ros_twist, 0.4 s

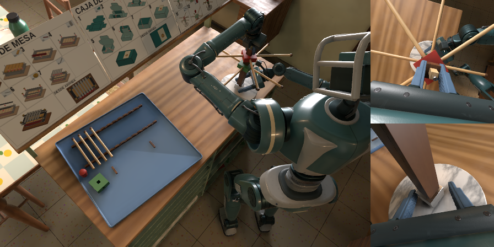R 497 119 860, 3 85 -52, 100 -4 0, 67. L 495 117 1100, 23 -25 -94, -74 -67 0, 25. Base. Camera -382 544 1916, 53 -10 -84, -11 -99 4

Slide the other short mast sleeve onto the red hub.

right_twist: {linear: {x: 0.000, y: 0.000, z: 0.000}, angular: {x: 0.00, y: 0.00, z: 0.00}}
right_gripper: {position: 0.067}
left_twist: {linear: {x: 0.001, y: -0.001, z: 0.003}, angular: {x: 0.00, y: 0.01, z: 0.00}}
left_gripper: {position: 0.038}
cmd_vel: {linear: {x: 0.000, y: 0.000}, angular: {z: 0.000}}
